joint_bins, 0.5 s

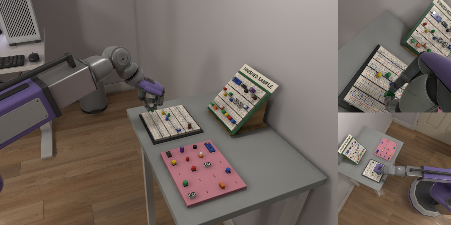R joints -40 99 97 -15 -68 28, 586 407 870, -4 1 -100, 97 24 -4, 0, tips 15 37 122, 16 58 121, 7 34 79, -9 30 71, -18 31 64. Torso joints 480. Camera 597 -387 1379, 5 83 -56, 100 -7 -1

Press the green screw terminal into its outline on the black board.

116 122 133 121 129 142 0 128 128 128 128 128 128 128 128 128 128 128 128 128 128 128 128
